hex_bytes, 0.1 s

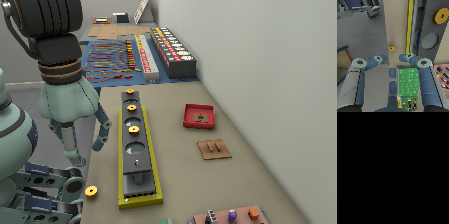R -159 290 329, 1 100 0, 92 -1 -38, 33, tips 0 -24 146, 22 12 147, -21 12 147. Base. Camera 414, 1 52 85, 100 -1 0

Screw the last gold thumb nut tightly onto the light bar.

7EF7FA8AA80280256EC43800800800800800800800800800800800800
